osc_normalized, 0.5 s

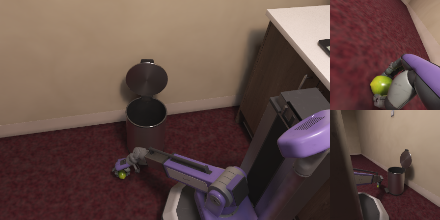R 459 -447 34, 0 0 -100, 99 -17 0, 41, tips 16 17 122, 21 71 123, 4 74 123, -13 67 120, -28 68 108. Camera 538 564 1714, -20 -65 -73, -97 23 6

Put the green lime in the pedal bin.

[-0.057, -0.059, 0.472, 0.001, 0.007, -0.096, 0.45, 0.000, 0.000, 0.000, 0.000, 0.000, 0.000, 0.000, 0.000, 0.000, 0.000, 0.000, 0.000, 0.000, 0.000, 0.000]
